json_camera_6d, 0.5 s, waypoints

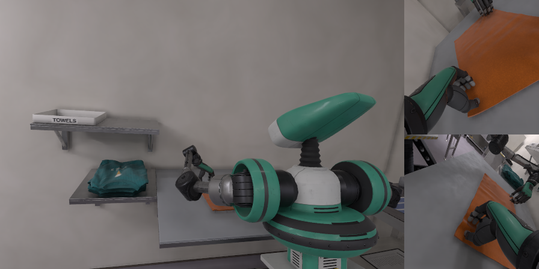R 426 350 1130, -11 98 17, -96 -6 -27, 25, tips 15 28 124, 21 67 126, 4 67 125, -12 62 121, -28 64 109. L 24 288 1267, -6 98 20, -97 -1 -26, 32, tips 15 -23 124, 21 -70 125, 4 -70 125, -13 -71 122, -27 -73 109. Base. Camera 1354, 9 -98 -19
{"right": {"position": [0.426, 0.350, 1.130], "rotation": [0.257, 0.189, -0.948, -0.960, -0.061, -0.272], "gripper": 0.025, "thumb": [0.015, 0.028, 0.124], "index": [0.021, 0.067, 0.126], "middle": [0.004, 0.067, 0.125], "ring": [-0.012, 0.062, 0.121], "little": [-0.028, 0.064, 0.109]}, "left": {"position": [0.024, 0.288, 1.267], "rotation": [0.251, 0.211, -0.945, -0.966, -0.010, -0.259], "gripper": 0.032, "thumb": [0.015, -0.023, 0.124], "index": [0.021, -0.070, 0.125], "middle": [0.004, -0.070, 0.125], "ring": [-0.013, -0.071, 0.122], "little": [-0.027, -0.073, 0.109]}, "base": [0.000, 0.000, 0.000]}

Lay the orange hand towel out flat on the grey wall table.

{"right": {"position": [0.425, 0.334, 1.127], "rotation": [0.265, 0.188, -0.946, -0.958, -0.058, -0.280], "gripper": 0.028, "thumb": [0.015, 0.024, 0.124], "index": [0.021, 0.070, 0.126], "middle": [0.004, 0.070, 0.125], "ring": [-0.012, 0.070, 0.121], "little": [-0.028, 0.072, 0.109]}, "left": {"position": [0.027, 0.273, 1.265], "rotation": [0.252, 0.209, -0.945, -0.966, -0.010, -0.259], "gripper": 0.033, "thumb": [0.015, -0.022, 0.125], "index": [0.021, -0.071, 0.126], "middle": [0.005, -0.070, 0.126], "ring": [-0.013, -0.071, 0.122], "little": [-0.027, -0.072, 0.109]}, "base": [0.000, 0.000, 0.000]}
